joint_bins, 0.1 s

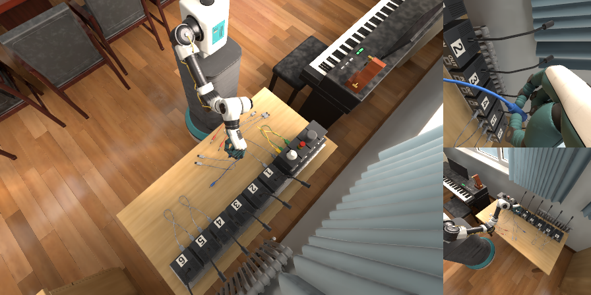R joints 48 10 96 -18 -92 -34, 589 -404 304, 9 -67 -74, 99 12 1, 1, tips 18 35 106, 19 57 108, 7 45 63, -10 43 56, -22 42 51. Torso joints 325. Base. Camera 772 -629 1199, -25 24 -94, 69 73 0

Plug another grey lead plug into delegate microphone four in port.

136 123 130 120 123 118 0 128 126 129 128 130 129 128 128 128 128 129 128 128 128 128 128 128 128 128
